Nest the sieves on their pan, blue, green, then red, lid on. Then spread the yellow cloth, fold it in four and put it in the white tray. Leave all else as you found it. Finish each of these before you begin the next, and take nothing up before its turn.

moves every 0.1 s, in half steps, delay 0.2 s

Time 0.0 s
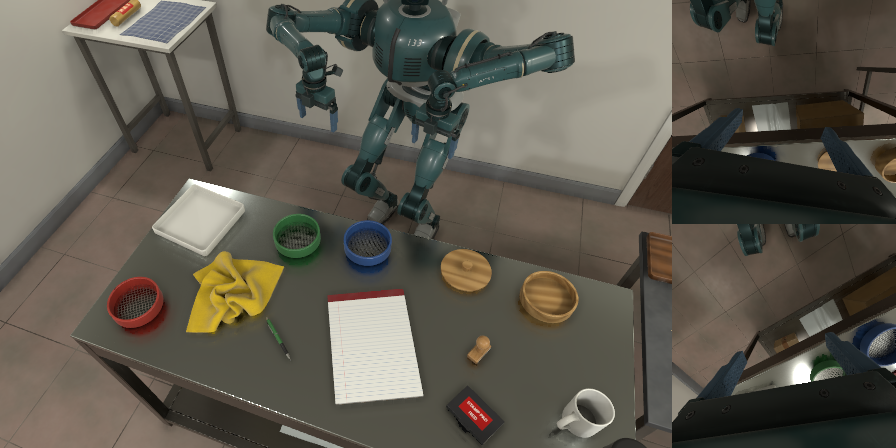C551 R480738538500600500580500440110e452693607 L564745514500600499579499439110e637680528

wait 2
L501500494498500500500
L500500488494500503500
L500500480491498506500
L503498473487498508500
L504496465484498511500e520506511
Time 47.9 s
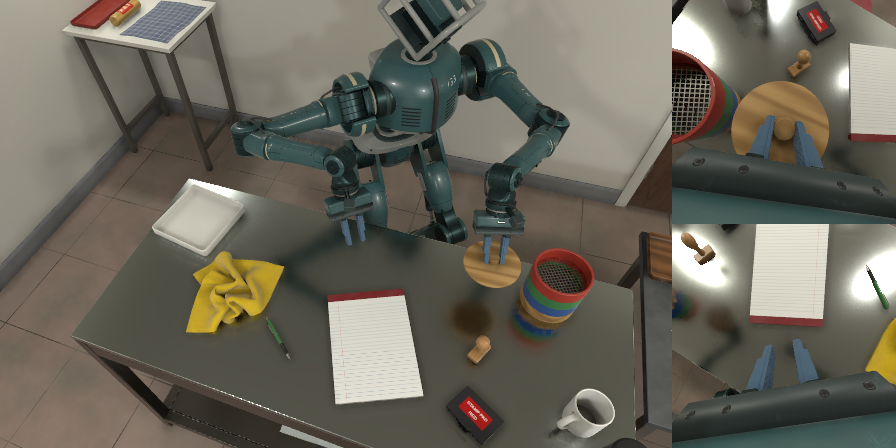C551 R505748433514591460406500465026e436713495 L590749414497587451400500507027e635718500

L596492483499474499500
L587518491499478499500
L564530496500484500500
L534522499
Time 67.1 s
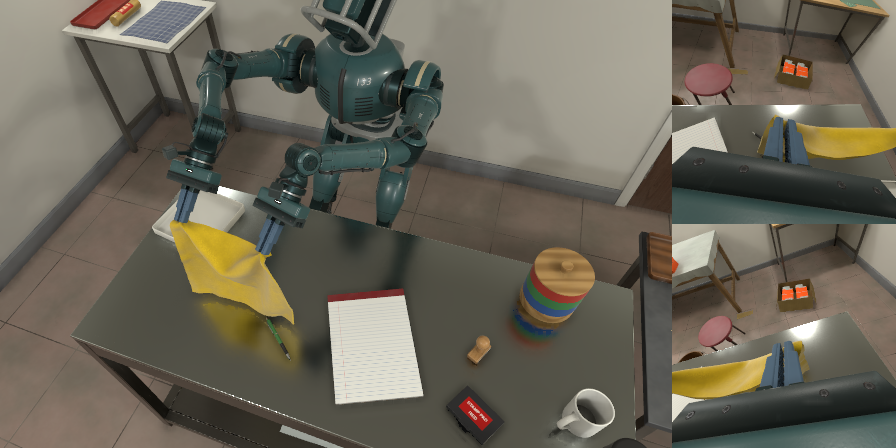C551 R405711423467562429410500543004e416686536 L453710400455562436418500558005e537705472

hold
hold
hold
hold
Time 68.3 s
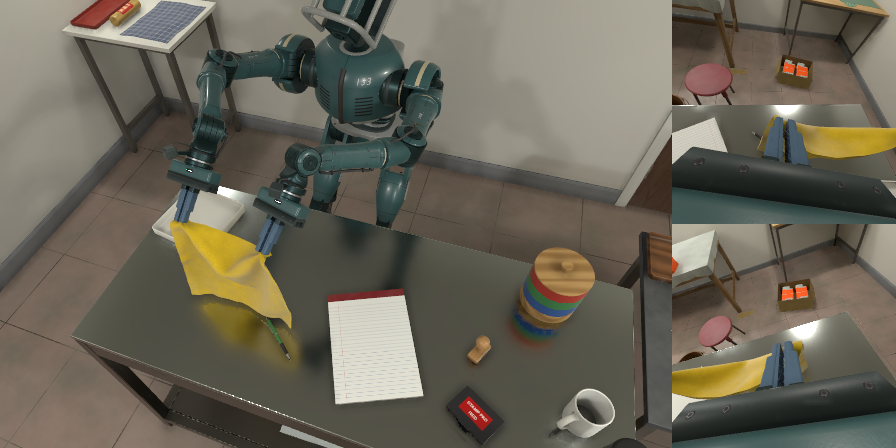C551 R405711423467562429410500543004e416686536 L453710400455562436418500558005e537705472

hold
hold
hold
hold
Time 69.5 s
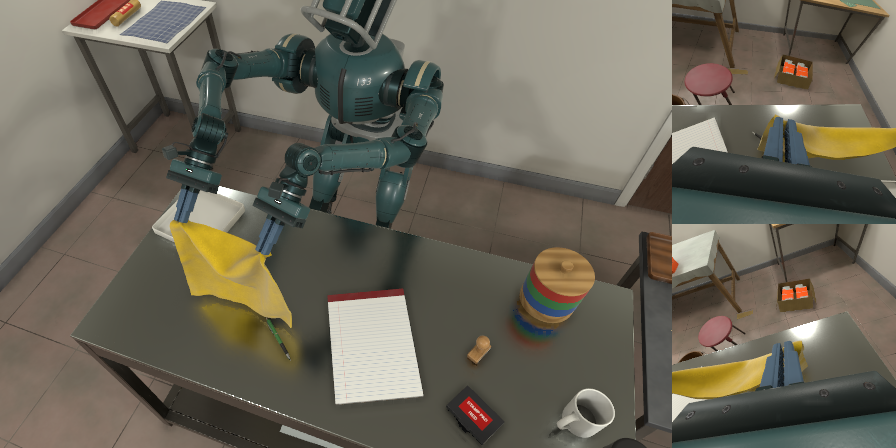C551 R405711423467562429410500543004e416686536 L453710400455562436418500558005e537705472

hold
hold
hold
hold
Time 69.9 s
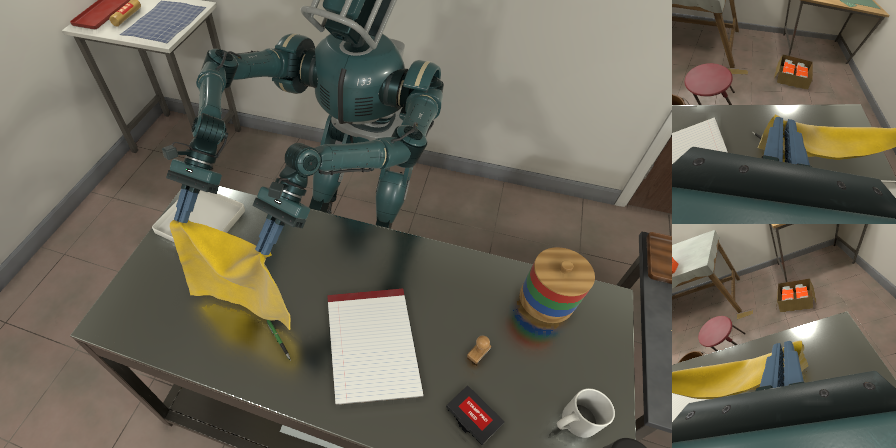C551 R405711423467562429410500543004e416686536 L453710400455562436418500558005e537705472

hold
hold
hold
hold
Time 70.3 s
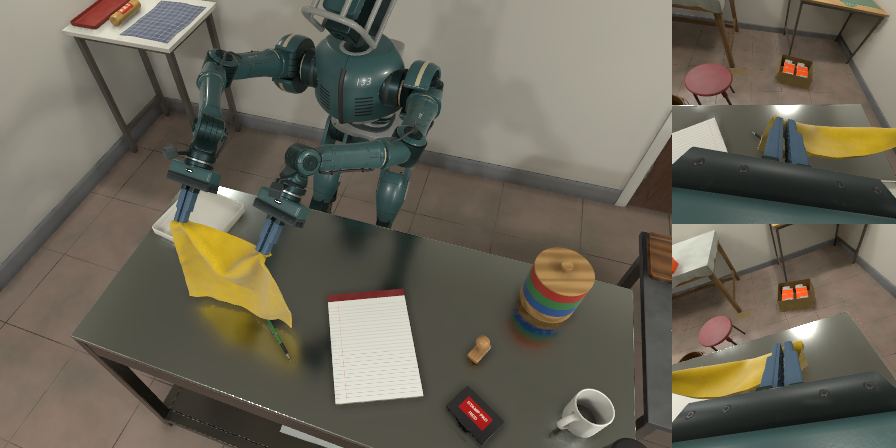C551 R405711423467562429410500543004e416686536 L453710400455562436418500558005e537705472

hold
hold
hold
hold
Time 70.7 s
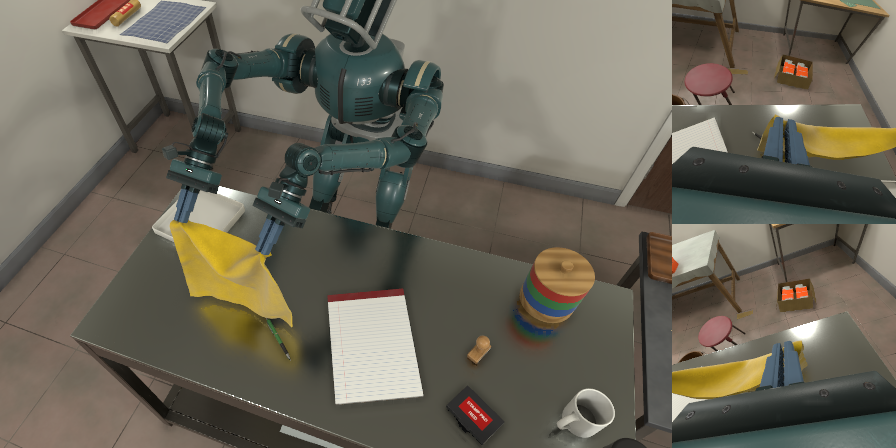C551 R405711423467562429410500543004e416686536 L453710400455562436418500558005e537705472

hold
hold
hold
hold
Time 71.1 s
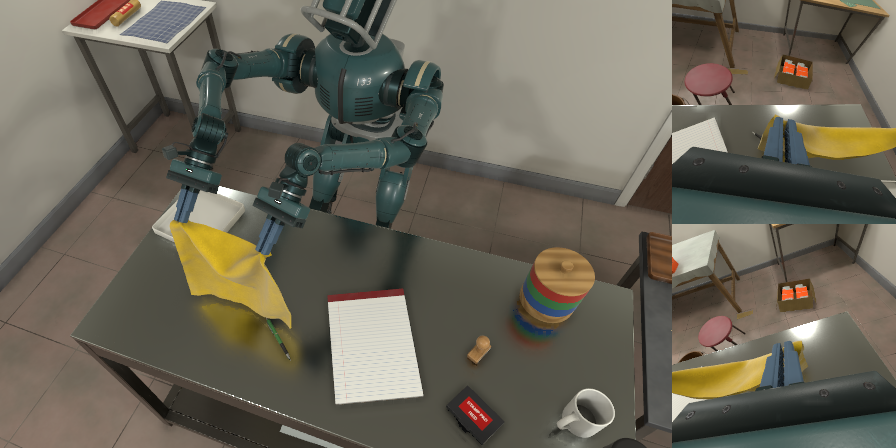C551 R405711423467562429410500543004e416686536 L453710400455562436418500558005e537705472

hold
hold
hold
hold
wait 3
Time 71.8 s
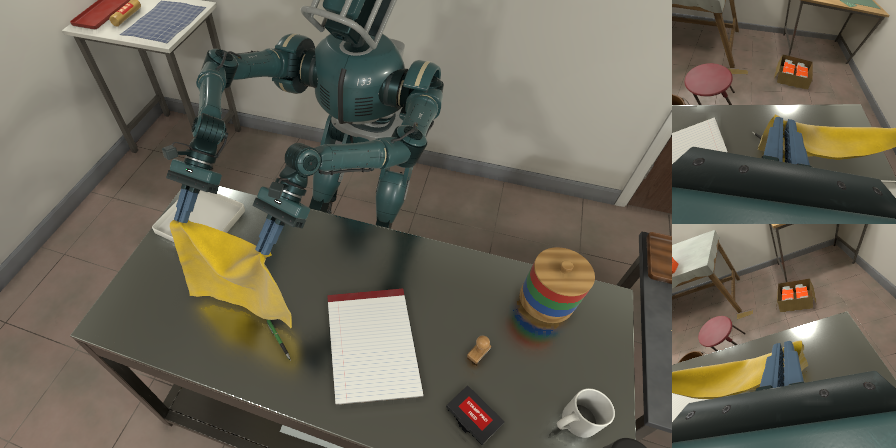C551 R405711423467562429410500543004e416686536 L453710400455562436418500558005e537705472

hold
R500498503 L501500502
R501498519503500500500 L512498513502500499500
R505500538506500498500 L527500527505500497500
R512510551507500495500 L533510540507500495500
R518528556508500494500 L533526550508500494500
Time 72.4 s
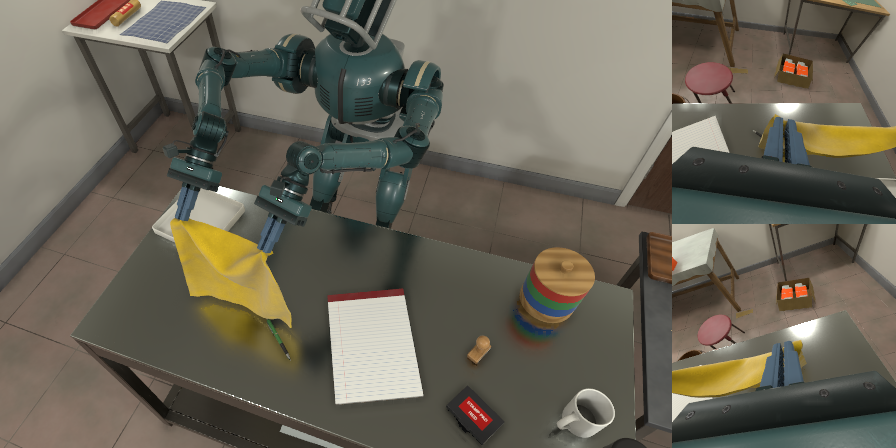C551 R406711425467563430410500543004e415685537 L455710402455563436418500558005e539705471

R524548569513500493500 L537548562511500492500
R531564578517500493500 L541564574515500490500
R535574580517502493500 L541574579515500490500
R536580578519502492500 L540580577515500490500
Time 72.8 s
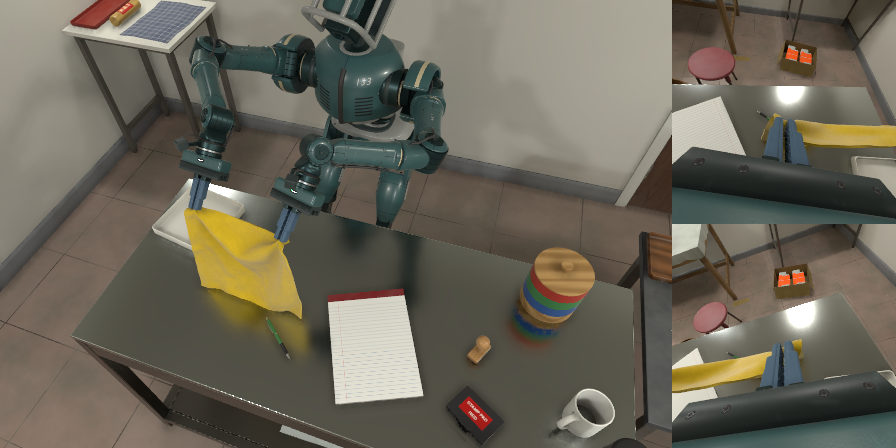C551 R410719439469569434409500542004e407682546 L463718414458569441418500558005e550707469

R535584573517500490500e479504525 L537584572516500488500
R534586569516500491500e482506520 L534588569516500488500
R530590567517500493500e482514513 L533590567516500488500
R532592566519500492500e483518507 L533590567516500488500
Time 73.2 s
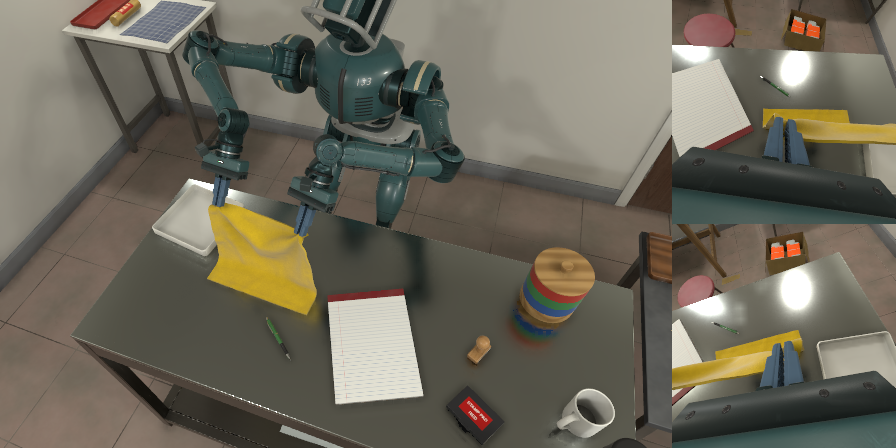C551 R418736456473578443410500543004e401682554 L471735431464578449418500557005e561714467

R532590566517500490500e486520505 L532590568516502488500
R532590566516500491500 L533590567516502488500e524530503
R532590566517500493500 L532588566515500490500
R533588567517500493500 L530588567515500490500
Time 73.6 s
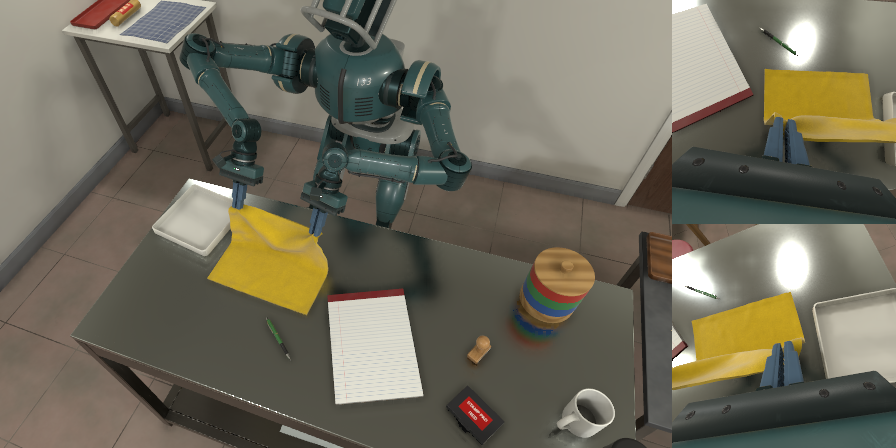C551 R424756470478586453410500543004e397686556 L478755445470586458419500558005e567722467

R532588566517500493500 L532586566515500490500
R531586564516500491500e493530487 L532584566515500490500
R529574561514500492500e494522492 L530574562513500491500
R528558556513500493500e489532495 L528560556511500492500
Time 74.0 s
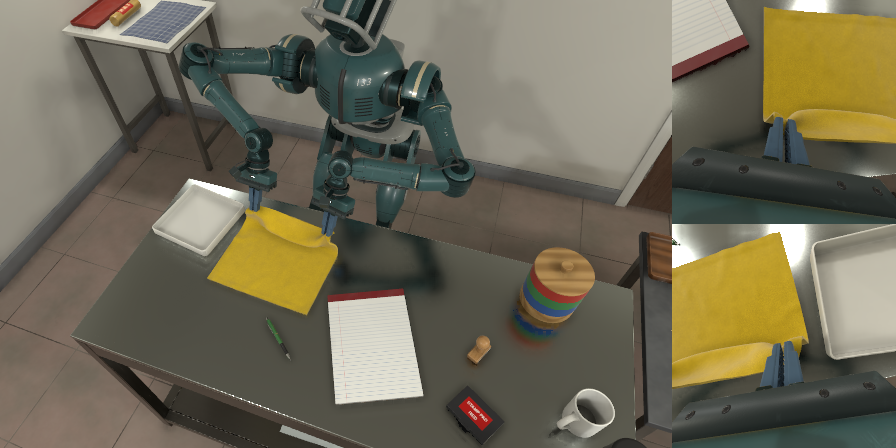C551 R432775485483592464410500543004e395692555 L485774460477592468418500558005e571729468

R527544552511500495500e486540500 L525542549510500493500
R523532545509500496500e488528504 L523530545508500494500
R520524542509500496500 L521524544507500495500
R518520539508500497500 L518520539507500495500
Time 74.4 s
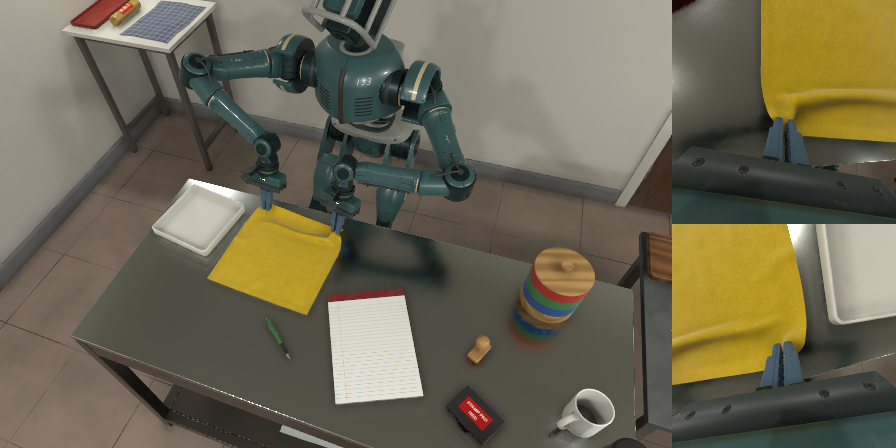C551 R437787497487595473410500543004e393699554 L490786472482595475418500558005e573735470

R511512526 L510512525
hold
L501502502
hold
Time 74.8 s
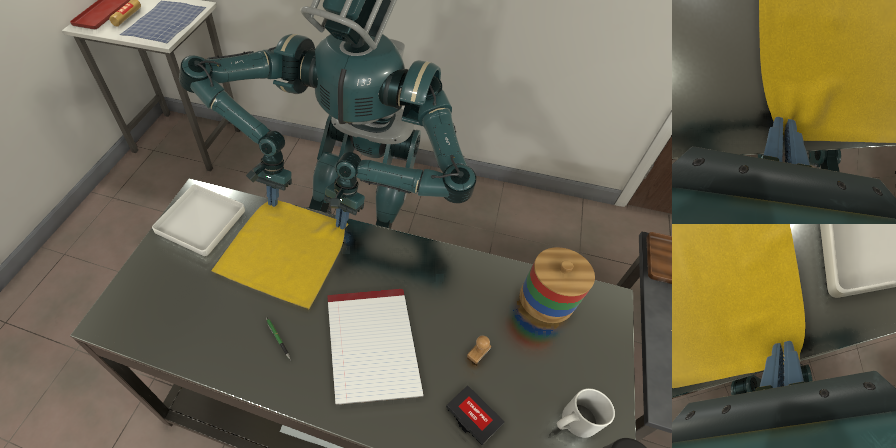C551 R440790504489597476410500543004e392702554 L493789479484596479418500558006e574738470

R500502500500500500530 L502502499500500500529
R494502502 L507502495
R487502507 L513500493
R485498506 L513498493
R485494506 L513494493
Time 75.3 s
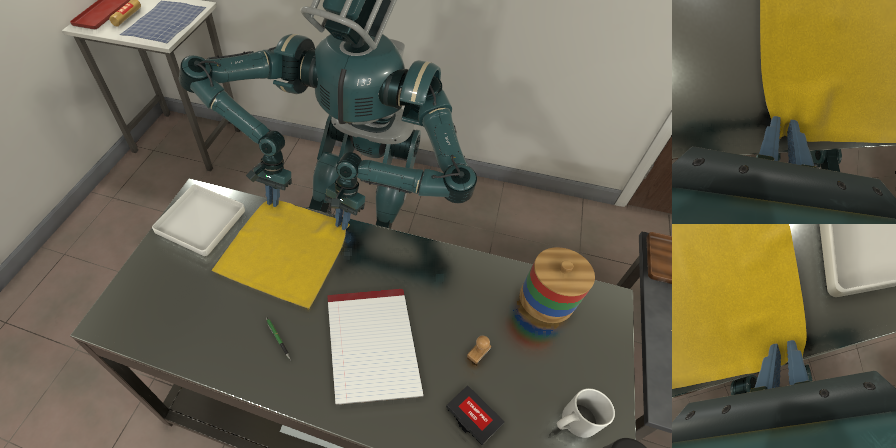C551 R440791504489597476410500543016e391702555 L494790478485596479418500558017e575738470

R491472504 L511470495
R493446500500498500525 L504444492500502500525
R490428485497492500500 L494428482498506501500
R480426468494486499500e496468532 L486428463498512504500
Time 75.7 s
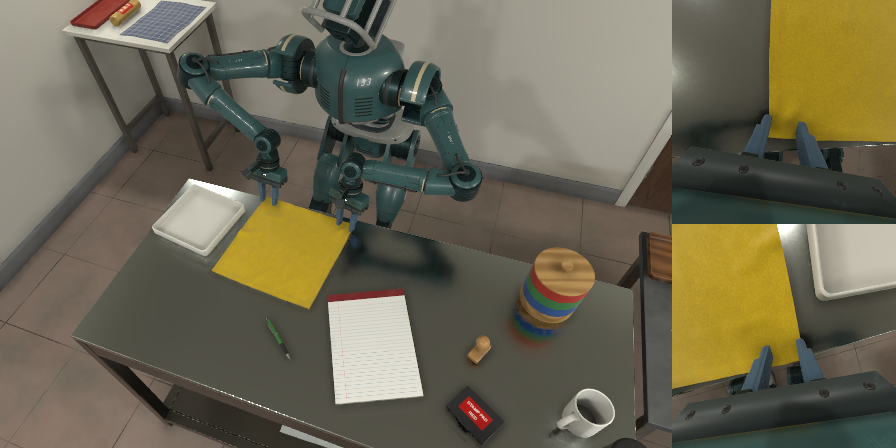C551 R437788505489597476410500543034e389701559 L497787477484596479418500558035e578736471

R470450448492476499500e496484522 L478454445497520507500
R465482437490470500500e494504512 L472484434496526508500
R463500431490468500500e492518503 L469500429495526511500
R462502429487466499500e494518499 L468504427494526512500
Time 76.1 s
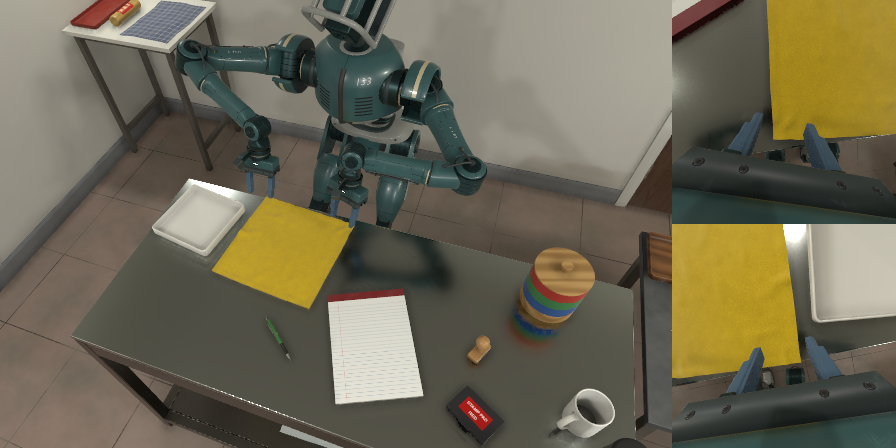C551 R433774499492595471405502532059e388695565 L494773470480596479424498565060e579730470

R463502431487466499500 L469506429494528512500
R463502431487468499500 L469506429495528511500
R464502430487468499500 L469504429495528511500
R464502432487468499500 L467504430493528510500
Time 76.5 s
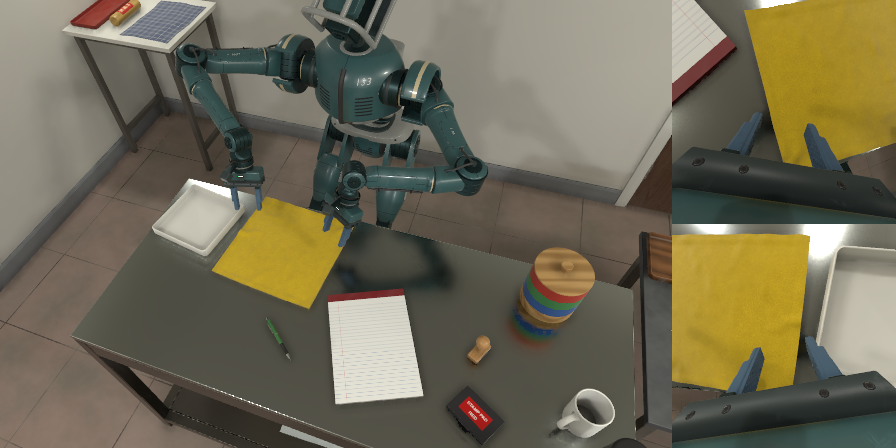C551 R425774483501593463400504508059e387699565 L488773454468593480439496579060e579731470

R464502432487466499500 L467504430493528510500
R464502432487466499500 L468504432495526511500
R466502431487466499500 L468504432495526511500
R466502431488468501500 L468504432494528512500
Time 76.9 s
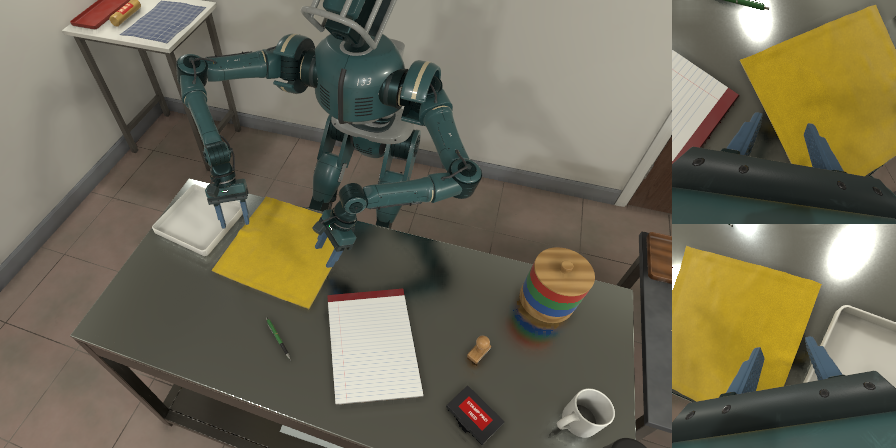C551 R417774468512589457402505483059e387706561 L481774438458589484458496590060e575733469

R464502432487468502500 L470504430494528512500
R465502434487468502500 L470504430493526510500
R468502442488470501500 L471502439494524509500
R474500453490476500500 L477500450496520508500
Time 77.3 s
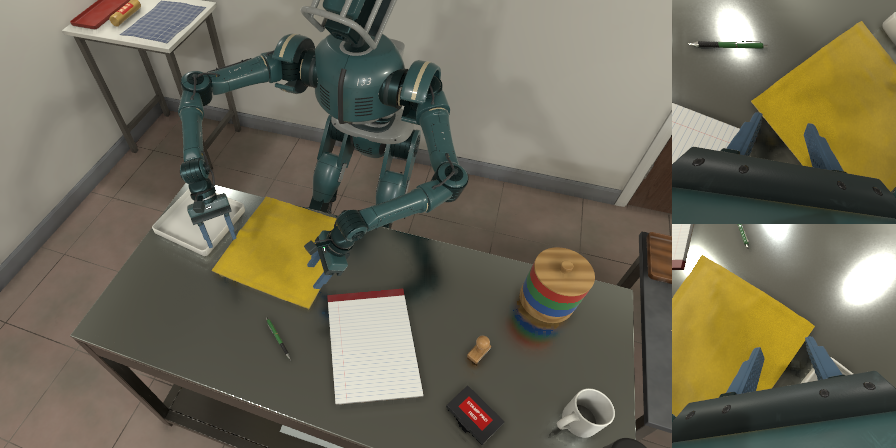C551 R410775453524585453409503459059e390715553 L474775423448585490477497597060e566735468

R483500473494486499500 L487500472496512505500
R495500489 L496500491
hold
hold
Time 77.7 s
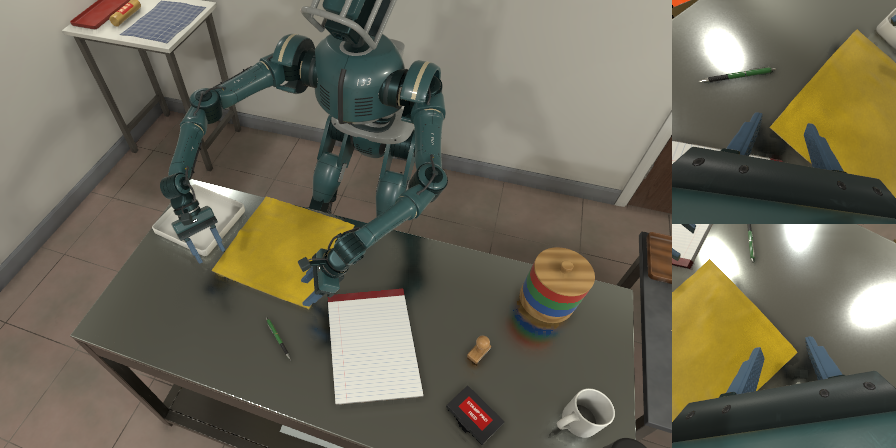C551 R404775443533582453418501443059e397722543 L470775412443582496492499600060e553734468

R497500500498500501500
hold
hold
R511524502500500500488 L491524509500500500488
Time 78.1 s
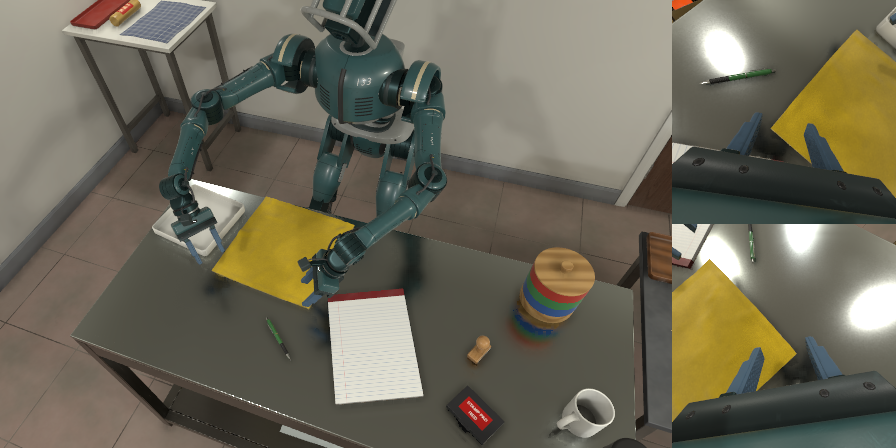C551 R404775443533582453418500443059e397722543 L469775412443582495492500600060e553735469

R518548502 L484548516
R516556501 L485554513
R510548500 L493544507
R504544499 L498538504
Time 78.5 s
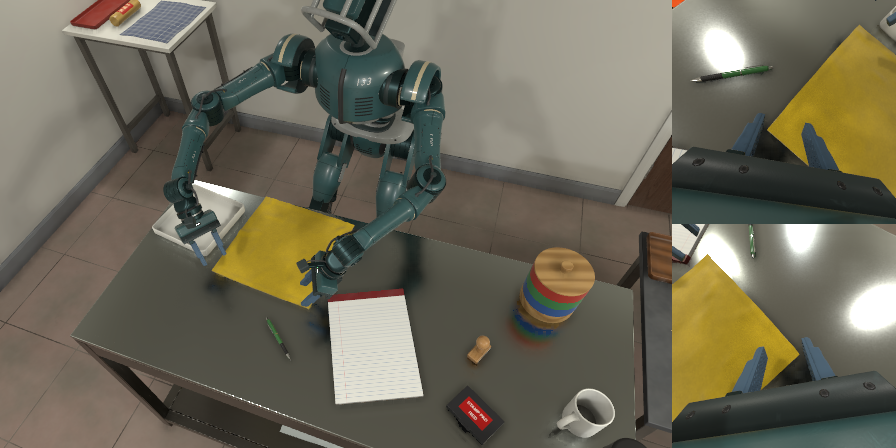C551 R406780443533582453418500443047e397725543 L468781414443582495492500600048e553737469

R500538500500500500489 L498534501500500500488
R502522499 L496522501
R506510498500500500490 L496514505500500500490
R508510497501500502490 L496514505502500499490
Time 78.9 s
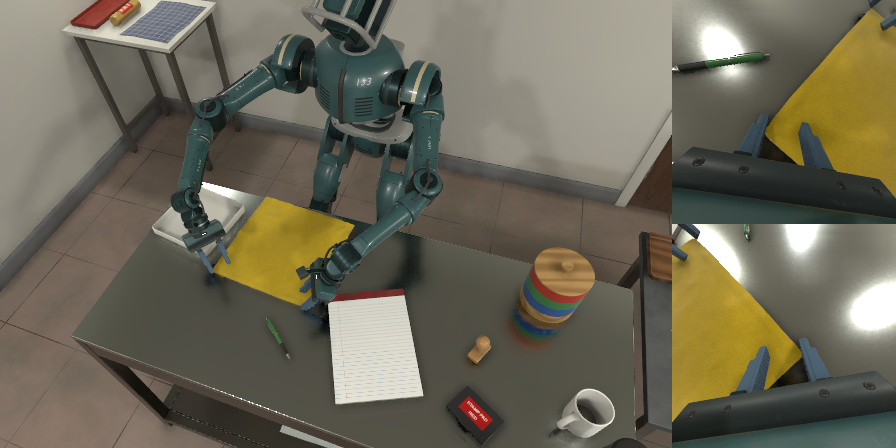C551 R407790443533582453418500443038e399730542 L466789414442582495492500600039e551741470

R505510497501500502490 L497516502500500497490
R507510495503500500490 L494514502500500497490
R505508497503500500491 L495514503500500497490
R505510497500500500492 L495514503502500499492
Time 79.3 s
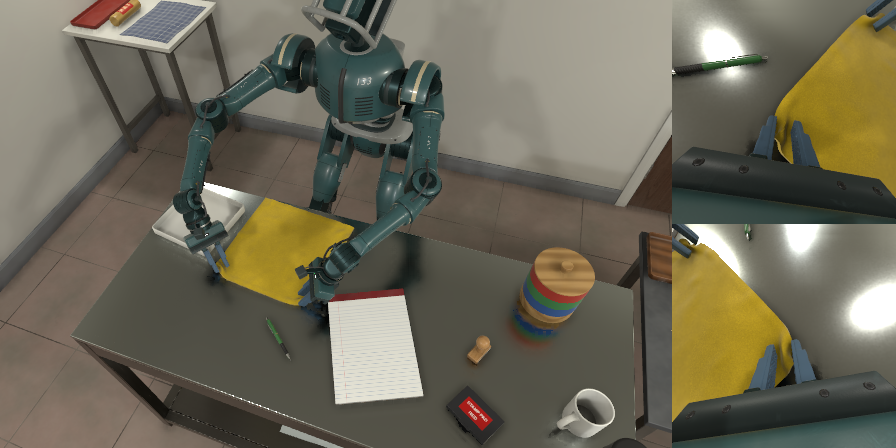C551 R409790442533581452418499443018e399730542 L465789415442581495491501600020e551741470

R505510497500500500495 L495516503502500499495
hold
R502508499 L498514501
hold
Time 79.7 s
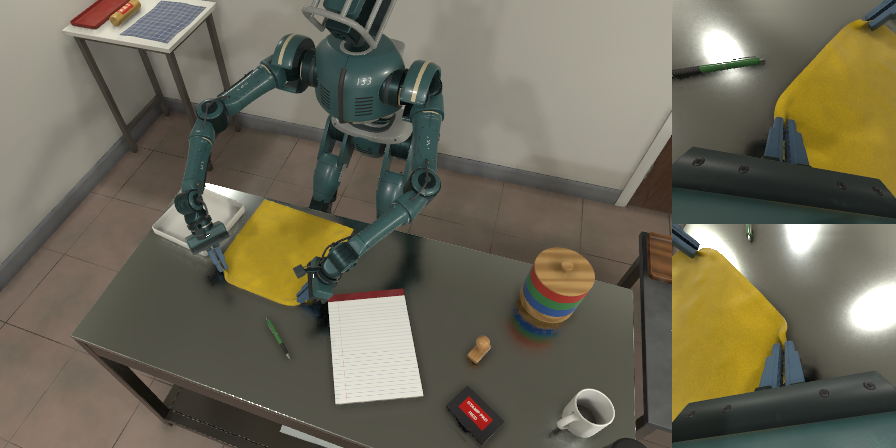C551 R410790442533581452418500443005e400730541 L464789415442581494491501600005e550741470

hold
R511480509504500502490e489474505 L499484516501502494490
R523450518e477450516 L499454530
R529424531505500504500 L506424543500502493500e538460488
R534418544503500505500 L514414554498504494500
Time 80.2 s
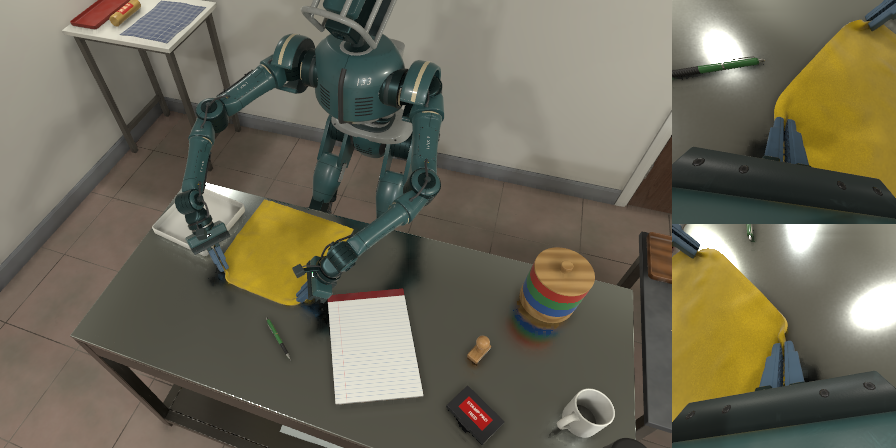C551 R411789442532582453418500443004e399728542 L464788417443582495492500600004e551741470

R536424558503498508500 L521420561495504493500
R536432568503494508500 L529432568495506493500
R538442574501492509500 L535442573493508493500
R538454581501492512500 L540454580491510491500
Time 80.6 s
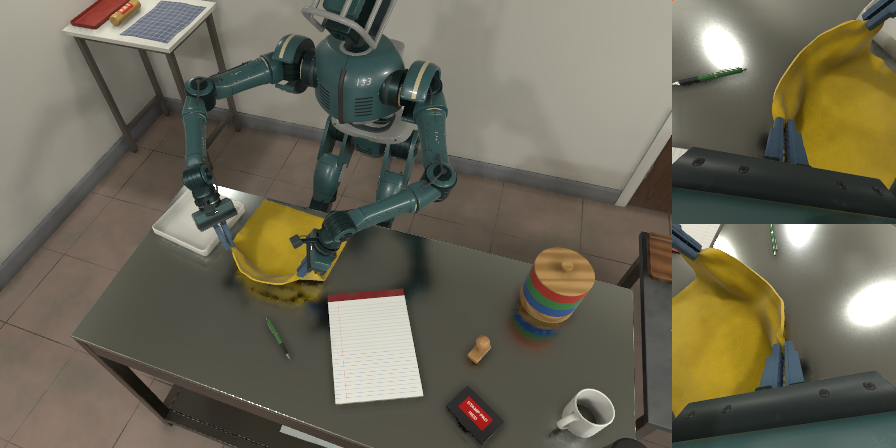C551 R418772452529584455418497443004e392714550 L466771428447584494494503600004e561733468

R540482587500488514500 L542478583490512493500
R541508589499486516500 L544506586487514492500
R539534585499484516500 L542534583487514492500
R535552580497484517500 L540552577487516492500
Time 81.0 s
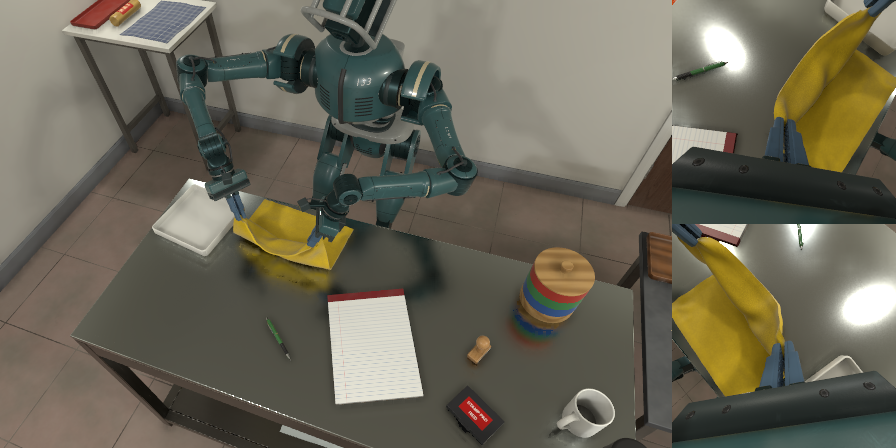C551 R426763469524587456423490438004e387704563 L475762445451587492501510599004e573728468

R532562576497484517500 L539562573485516493500
R530562570498484514500 L536562568485516493500
R522556555498486514500 L529554551488514494500
R515550541498488511500e496512505 L523546535489512495500
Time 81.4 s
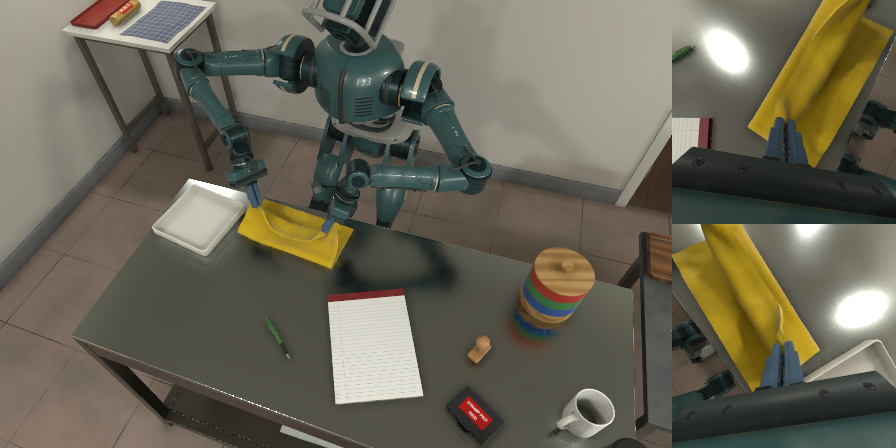C551 R434773487518588456432479430004e383705572 L484772463454588487513521597004e583731471

R508544529498490511500e497510500 L517542524491510494500
R502538520500492510500e499512496 L514538517491510494500
R501524512499494506500e499508498 L509524509
L503508500
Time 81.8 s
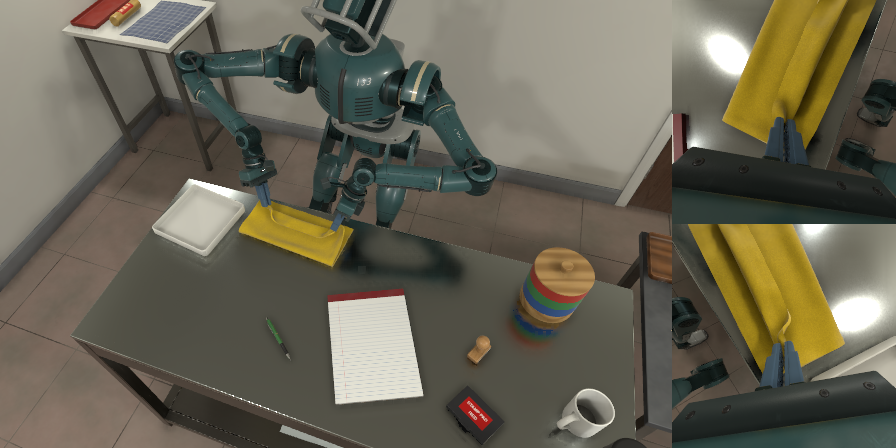C551 R437784497514589456441471425004e382709573 L489782471457589483522528593004e587735473

hold
hold
R502502506500500500526 L505500507500500500526
R503500515 L511500512
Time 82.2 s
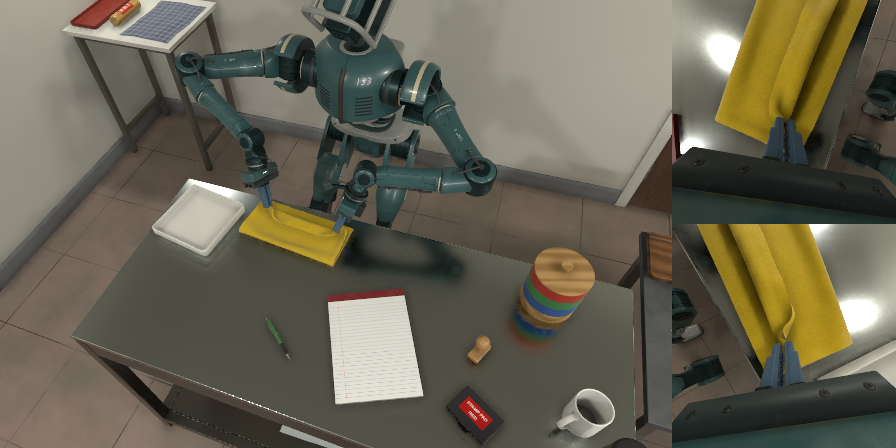C551 R437787498513589455444470423004e382710573 L490785472458589482525530592004e588736474

R502500523503500500500 L516500516502500499500
R500500527504500499500 L522500517503500498500
R498500536508500497500 L530500521508500497500
R496498542511502495500 L536500523509500496500
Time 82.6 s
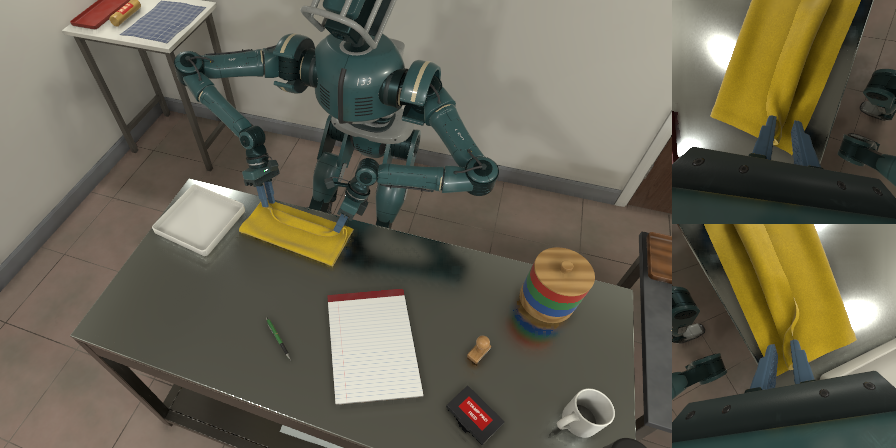C551 R438787501513589456444470423024e381710575 L492786475458589483525530592027e589736474

R494492536511508492500 L533492516511494495500
R490484524513514491500 L526484506515486494500
R486476508513522491500 L515474494517476496500
R483468493513530491500 L506468481517470496500e493476493
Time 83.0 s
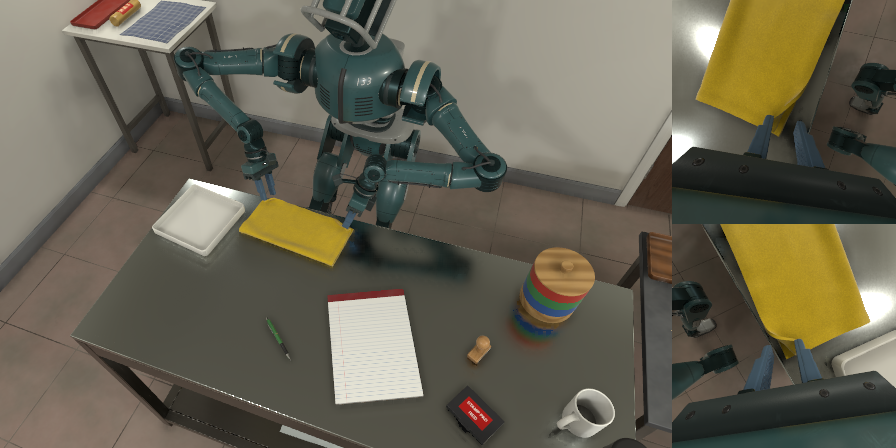C551 R437786509515591462440478423030e380710582 L499785479461591488524523594030e595734477

R483466487512534489500 L501466477517468496500e489478491
R482466486512534489522 L501464474514466495500
R482470486511534492500e504480492 L508462470512464496500
R484474482507534493500e506482488 L514464465512464499500
